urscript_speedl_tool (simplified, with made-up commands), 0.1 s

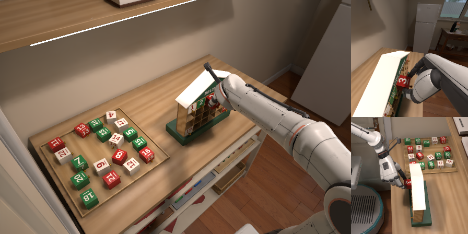R 204 625 730, -30 86 42, 80 -1 60, 23, tips 21 38 176, 22 99 178, 9 64 89, -14 61 80, -31 59 72. Base. Camera 852, 4 71 71, 100 -6 0

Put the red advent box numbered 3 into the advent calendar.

speedl(in_tool([-0.025, 0.005, -0.015, -0.02, -0.02, 0.01]), a=5)
rq_move(210)
set_thumb([-0.003, -0.014, 0.003])
set_index([-0.004, 0.020, 0.002])
set_middle([0.000, 0.000, 0.000])
set_ring([0.000, 0.000, 0.000])
set_little([0.000, 0.000, 0.000])
set_base([0.000, 0.002, 0.01])
